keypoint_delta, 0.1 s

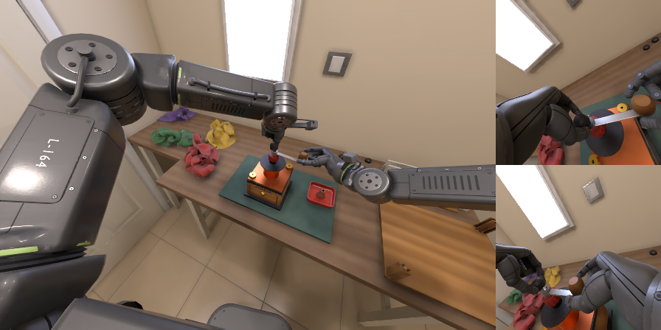R 169 347 387, -85 36 38, 41 0 91, 18, tips 13 18 104, 13 61 105, 5 36 62, -8 34 56, -18 33 50. L 86 329 422, 0 100 0, -7 0 -100, 11, tips 13 -23 104, 13 -56 105, 6 -38 53, -8 -36 47, -18 -35 43. Base. Camera 576, 0 70 71, 100 0 0

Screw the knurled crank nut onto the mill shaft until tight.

R500500500498500496502500504t500500500i500500500m501500500r499500500l500500500 L500500502501499511499499489t501489497i502512497m500500500r500500500l500500500 B500500500
